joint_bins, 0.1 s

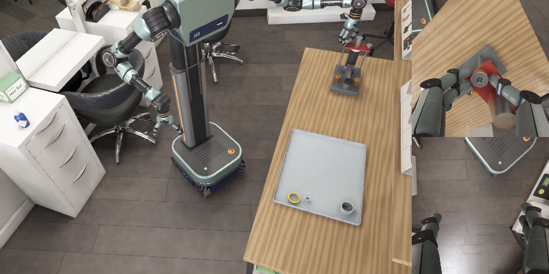R joints -49 31 119 22 -68 -34, 159 -338 816, 0 0 -100, 64 77 0, 126, tips 0 -75 146, 12 74 147, -12 74 147. L joints 33 57 55 -135 100 51, 455 681 1069, 0 1 -100, 16 99 1, 29, tips 0 24 145, 12 -23 146, -12 -23 146. Torso joints 850. Base. Camera 1234 -810 2129, -54 35 -77, 61 79 -6

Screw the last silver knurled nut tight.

128 128 128 128 128 128 255 128 128 128 128 128 128 128 128 128 127 128 129 129 128 165 62 128 128 128 128 128 128 128 128 128 128 128 128 128
